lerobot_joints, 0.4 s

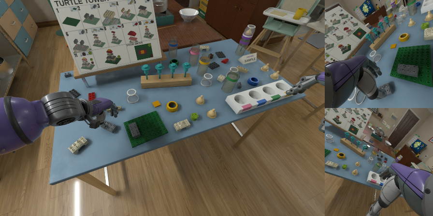R joints 18 56 34 132 65 -94 15, 387 -370 1022, 0 0 -100, 100 8 0, 96, tips 15 -12 123, 21 106 124, 4 106 125, -13 107 122. L joints 75 64 -77 116 37 -50 49, 474 209 831, 0 1 -100, -95 30 0, 42, tips 15 -19 124, 24 -76 125, 6 -76 125, -10 -41 66. Torso joints 437. Base. Head 0 52. Camera 159 0 1313, 62 0 -79, 0 -100 0
{"right_j1.pos": 18.5, "right_j2.pos": 55.6, "right_j3.pos": 34.2, "right_j4.pos": 131.7, "right_j5.pos": 65.1, "right_j6.pos": -94.5, "right_j7.pos": 14.6, "right_grip.pos": 100, "right_thumb_x.pos": 15.1, "right_thumb_y.pos": -12.1, "right_thumb_z.pos": 123.0, "right_index_x.pos": 21.1, "right_index_y.pos": 105.7, "right_index_z.pos": 124.2, "right_middle_x.pos": 4.0, "right_middle_y.pos": 106.4, "right_middle_z.pos": 125.3, "right_ring_x.pos": -12.5, "right_ring_y.pos": 106.8, "right_ring_z.pos": 121.6, "left_j1.pos": 75.3, "left_j2.pos": 64.0, "left_j3.pos": -76.6, "left_j4.pos": 116.5, "left_j5.pos": 36.7, "left_j6.pos": -49.9, "left_j7.pos": 48.5, "left_grip.pos": 43, "left_thumb_x.pos": 15.2, "left_thumb_y.pos": -19.2, "left_thumb_z.pos": 124.3, "left_index_x.pos": 23.6, "left_index_y.pos": -75.5, "left_index_z.pos": 125.4, "left_middle_x.pos": 6.0, "left_middle_y.pos": -76.2, "left_middle_z.pos": 125.0, "left_ring_x.pos": -10.1, "left_ring_y.pos": -40.7, "left_ring_z.pos": 65.7, "t1.pos": 437.1, "forward.pos": 0.0, "left.pos": 0.0, "turn_left.pos": 0.0, "pan.pos": 0.0, "tilt.pos": 52.1}

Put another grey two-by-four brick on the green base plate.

{"right_j1.pos": 18.5, "right_j2.pos": 55.7, "right_j3.pos": 34.2, "right_j4.pos": 131.7, "right_j5.pos": 65.1, "right_j6.pos": -94.5, "right_j7.pos": 14.6, "right_grip.pos": 100, "right_thumb_x.pos": 14.9, "right_thumb_y.pos": -12.0, "right_thumb_z.pos": 123.1, "right_index_x.pos": 21.1, "right_index_y.pos": 105.6, "right_index_z.pos": 124.3, "right_middle_x.pos": 3.9, "right_middle_y.pos": 106.3, "right_middle_z.pos": 125.3, "right_ring_x.pos": -12.6, "right_ring_y.pos": 106.7, "right_ring_z.pos": 121.6, "left_j1.pos": 77.0, "left_j2.pos": 66.4, "left_j3.pos": -79.3, "left_j4.pos": 110.8, "left_j5.pos": 47.5, "left_j6.pos": -39.1, "left_j7.pos": 31.3, "left_grip.pos": 47, "left_thumb_x.pos": 15.3, "left_thumb_y.pos": -16.5, "left_thumb_z.pos": 124.1, "left_index_x.pos": 23.5, "left_index_y.pos": -76.9, "left_index_z.pos": 125.4, "left_middle_x.pos": 6.0, "left_middle_y.pos": -76.5, "left_middle_z.pos": 125.7, "left_ring_x.pos": -10.1, "left_ring_y.pos": -41.0, "left_ring_z.pos": 66.1, "t1.pos": 437.1, "forward.pos": 0.0, "left.pos": 0.0, "turn_left.pos": 0.0, "pan.pos": -0.1, "tilt.pos": 51.9}
